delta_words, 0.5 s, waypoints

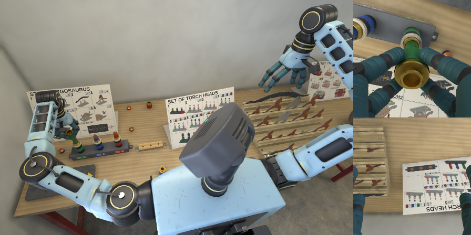R 395 390 539, 0 100 0, -98 0 -21, 112, tips 19 -66 131, 19 66 131, -19 66 131, -19 -66 131. L -479 727 542, 0 100 0, -89 0 -45, 13, tips 19 14 130, 19 -15 131, -19 -15 130, -19 15 130. Base. Camera 922, 3 74 68, 100 -5 0

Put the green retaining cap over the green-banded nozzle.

R right 0 tipaway 0 L down 27 away 1 close 13t499489496i501519492m501518492r501483492 B500500500
